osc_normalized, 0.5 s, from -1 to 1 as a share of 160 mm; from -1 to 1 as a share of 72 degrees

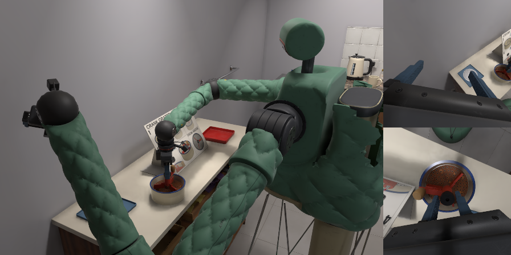R 542 206 115, -1 0 -100, -64 77 1, 39. L 568 671 497, 80 -31 -51, -53 -78 -35, 110. Camera -222 1087 834, 53 -75 -39, -81 -58 0

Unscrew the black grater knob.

[0.000, 0.001, 0.000, -0.004, 0.002, -0.825, 0.30, -0.001, 0.001, 0.000, 0.000, 0.000, 0.000, -1.00]
